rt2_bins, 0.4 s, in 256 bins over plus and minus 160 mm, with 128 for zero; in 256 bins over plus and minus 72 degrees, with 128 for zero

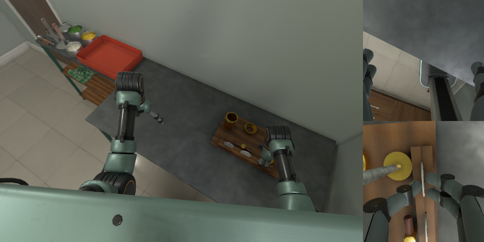R 401 -361 62, -9 -18 -98, -89 45 0, 5, tips 0 -11 145, 12 12 146, -12 12 146. L 479 195 218, 0 0 -100, 0 -100 0, 126, tips 0 75 145, 12 -74 147, -12 -74 147. Base. Camera 120 5 862, 50 4 -86, 8 -100 0

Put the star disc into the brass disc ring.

0 128 128 126 128 128 128 255 128 130 128 128 125 128 128 125 128 128 128 128 128 128 128 0 128 128 128 128 128 128 128 128 128 128 128 128
